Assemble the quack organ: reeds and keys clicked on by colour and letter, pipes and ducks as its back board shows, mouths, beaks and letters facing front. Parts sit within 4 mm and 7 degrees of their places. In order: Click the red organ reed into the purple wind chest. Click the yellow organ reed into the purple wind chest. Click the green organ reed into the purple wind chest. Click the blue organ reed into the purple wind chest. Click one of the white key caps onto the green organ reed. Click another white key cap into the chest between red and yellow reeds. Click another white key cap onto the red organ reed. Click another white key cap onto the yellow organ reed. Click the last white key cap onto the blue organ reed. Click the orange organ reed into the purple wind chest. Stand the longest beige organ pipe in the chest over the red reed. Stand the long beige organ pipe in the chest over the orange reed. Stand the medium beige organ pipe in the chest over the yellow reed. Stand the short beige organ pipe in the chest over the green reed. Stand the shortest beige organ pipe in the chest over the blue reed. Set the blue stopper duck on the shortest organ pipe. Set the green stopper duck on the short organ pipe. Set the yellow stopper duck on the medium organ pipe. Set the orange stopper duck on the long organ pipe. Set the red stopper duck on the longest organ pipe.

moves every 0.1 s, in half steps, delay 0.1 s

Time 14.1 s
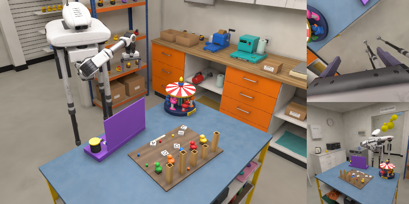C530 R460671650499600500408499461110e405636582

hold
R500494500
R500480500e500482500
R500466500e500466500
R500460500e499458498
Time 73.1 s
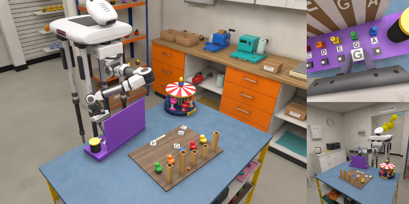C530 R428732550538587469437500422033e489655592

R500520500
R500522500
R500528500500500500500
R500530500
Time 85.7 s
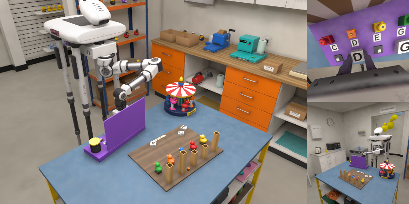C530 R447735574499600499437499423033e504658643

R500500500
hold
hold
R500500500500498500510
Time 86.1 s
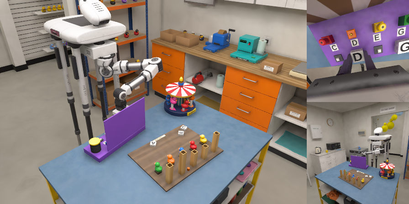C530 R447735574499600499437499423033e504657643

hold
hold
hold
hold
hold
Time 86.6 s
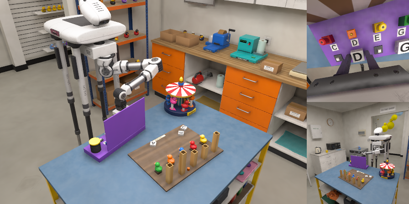C530 R447735574499600499437499422043e504657643

R502494499
R502486499
R502462499
R500430500
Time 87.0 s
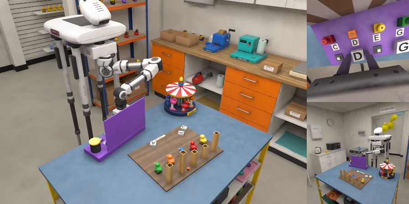C530 R448733574499600499437499422043e504657643

R504400499e493450519
R508382498e490440522
R516374499e487442527
R527372500501498502500e488452531
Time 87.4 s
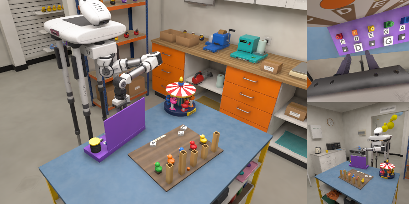C530 R449712574499600499437499422043e502648646

R546378501e487458533
R565386500500498500500
R585404500
R604424500502496499500
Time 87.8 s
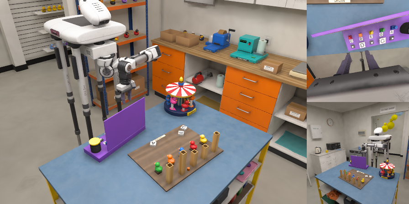C530 R460687574499600499438498421043e500639654

R620450502
R628474502500496500500e502508529
R632498503e505516524
R632518503e508522514
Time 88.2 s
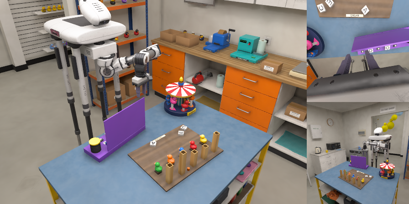C530 R484678574498600499440498420043e500639660

R630536501501498498500e511530507
R625552501501496498500e511536503
R619566500e512542497
R613576502499498498500e513546494
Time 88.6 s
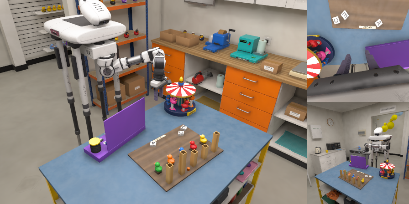C530 R510686574498600499441499419043e502644662

R605586502499498498500e512548492
R598594500499496498500e511548486
R590602501e509550483
R581608499e509558481
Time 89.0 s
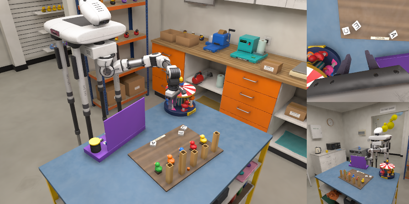C530 R531703574498600499443498418043e505654660

R573614499e507562481
R565620500e505558476
R552610499
R535590500
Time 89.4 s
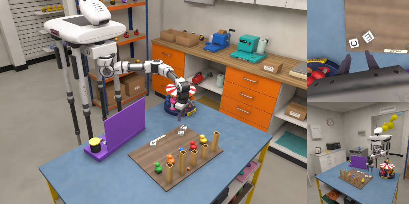C530 R545727574498600499443498418043e506666656

R520560498
R510534499
R504514499
hold
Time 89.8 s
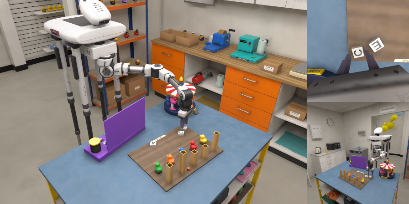C530 R549737574498600499443498418043e506673653

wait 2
R500514500
R500526500
R498528501
R498520499500500500479
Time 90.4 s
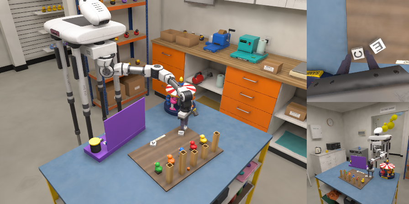C530 R549740574499600499443498418043e506675653

R500510500
R500506500
hold
hold
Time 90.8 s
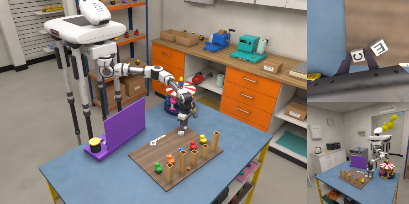C530 R549743574499600499443498418042e506676653

hold
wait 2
R497492503
R491482511e501484518
R468470534500504500500e501476554
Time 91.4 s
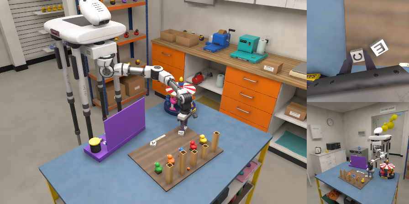C530 R549743574499600499443499418033e506676653

R446462558500514500500e498474586
R423460571501530502500e494476600
R409464575501546502500e487480604
R401472569501560502500
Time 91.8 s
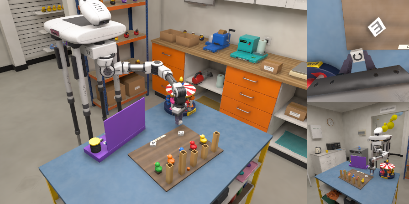C530 R539735584500600499435499424033e506671668

R397474560501570502500e480484581
R391478549502574501500e481484564
R389480539501574502500e482484551
R385482528501574502500
